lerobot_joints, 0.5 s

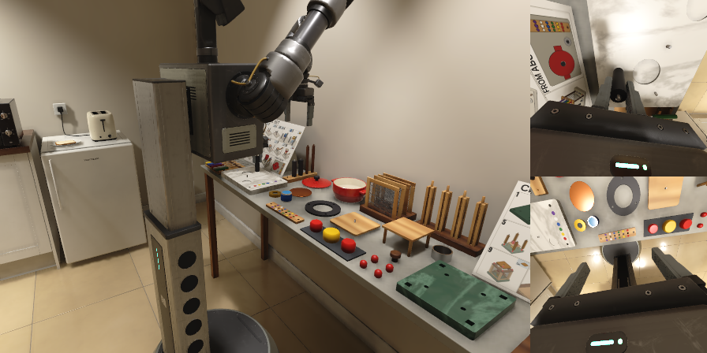R joints 140 6 -118 124 -45 31 -153, 382 -61 381, 0 0 -100, 0 -100 0, 110. L joints 94 45 -127 89 -56 4 -154, 527 405 89, 0 0 -100, -95 32 0, 24. Torso joints 815. Base. Camera -449 -950 587, 57 75 -33, 80 -61 0
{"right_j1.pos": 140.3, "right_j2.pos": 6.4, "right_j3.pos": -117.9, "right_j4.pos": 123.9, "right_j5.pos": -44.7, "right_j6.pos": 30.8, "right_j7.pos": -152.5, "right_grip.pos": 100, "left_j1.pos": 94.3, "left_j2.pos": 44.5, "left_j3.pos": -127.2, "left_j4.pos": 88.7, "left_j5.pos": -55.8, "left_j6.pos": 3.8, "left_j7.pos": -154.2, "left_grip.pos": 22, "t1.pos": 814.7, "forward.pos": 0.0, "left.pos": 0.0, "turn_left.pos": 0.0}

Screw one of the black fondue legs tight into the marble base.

{"right_j1.pos": 140.3, "right_j2.pos": 6.4, "right_j3.pos": -117.9, "right_j4.pos": 123.9, "right_j5.pos": -44.7, "right_j6.pos": 30.8, "right_j7.pos": -152.5, "right_grip.pos": 100, "left_j1.pos": 89.0, "left_j2.pos": 46.8, "left_j3.pos": -116.5, "left_j4.pos": 87.7, "left_j5.pos": -62.7, "left_j6.pos": 0.5, "left_j7.pos": -100.4, "left_grip.pos": 35, "t1.pos": 814.8, "forward.pos": 0.0, "left.pos": 0.0, "turn_left.pos": 0.0}
